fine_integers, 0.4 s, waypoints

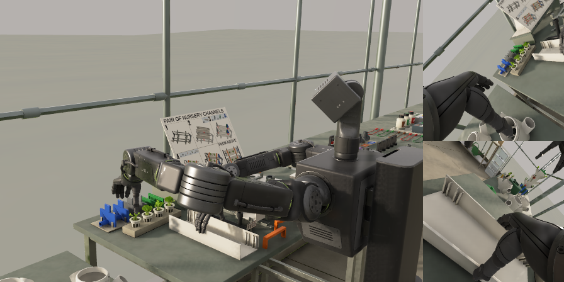R 509 26 868, 0 0 -100, -1 100 0, 81, tips 14 -13 101, 17 96 100, 3 94 103, -11 95 99, -24 88 86. L 520 378 1057, 13 -5 -99, -93 34 -14, 81, tips 13 10 103, 18 -89 104, 3 -90 105, -11 -90 102, -24 -88 86. Base. Camera -449 1135 1545, 64 -73 -24, -75 -66 2
50941,2599,86781,-111,31411,45,8060,1367,-1324,10126,1748,9588,10003,292,9443,10323,-1071,9468,9921,-2389,8762,8591,52044,37813,105658,-17512,25091,-1726,8060,1263,1039,10328,1773,-8907,10424,337,-8956,10524,-1052,-9011,10210,-2364,-8789,8573,0,0,0

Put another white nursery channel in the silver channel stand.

51087,2259,92017,707,31432,-4,8060,1064,408,10436,1756,8599,10367,321,8414,10518,-1050,9093,10031,-2374,8824,8548,52091,37816,105636,-17513,25093,-1722,8060,1263,1039,10328,1773,-8906,10424,337,-8956,10524,-1052,-9011,10210,-2364,-8788,8573,0,1,1
